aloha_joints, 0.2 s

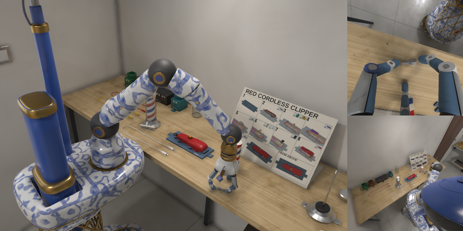R joints 53 38 1 99 -1 43 -136, 357 -383 17, 0 0 -100, 10 99 0, 66, tips 0 -23 147, 36 21 147, -50 29 147. Torso joints 534. Base. Camera -370 -923 872, 55 65 -52, 77 -64 1
[0.928, 0.658, 0.018, 1.723, -0.011, 0.759, -2.373, 0.46, 0.000, -0.023, 0.147, 0.036, 0.021, 0.147, -0.050, 0.029, 0.147, 0.534, 0.000, 0.000, 0.000]

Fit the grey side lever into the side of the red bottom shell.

[0.928, 0.658, 0.018, 1.723, -0.011, 0.759, -2.373, 0.42, 0.000, -0.019, 0.147, 0.032, 0.019, 0.147, -0.050, 0.028, 0.147, 0.534, 0.000, 0.000, 0.000]
